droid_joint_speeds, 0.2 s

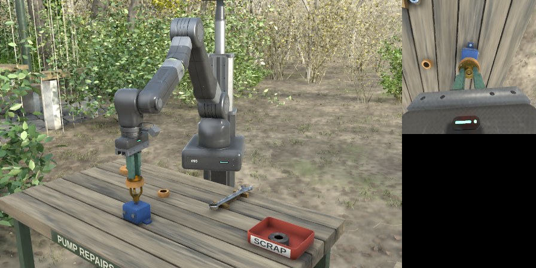R joints 10 51 63 0 66 97, 652 -168 153, 0 0 -100, 96 -29 0, 18. Torso joints 481. Base. Camera 1723 226 570, -95 -16 -25, -17 99 -1

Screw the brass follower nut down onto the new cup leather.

[-0.01, -0.01, 0.02, -0.03, -0.02, 0.94, 1.00, 0.000, 0.000, 0.000, 0.00]
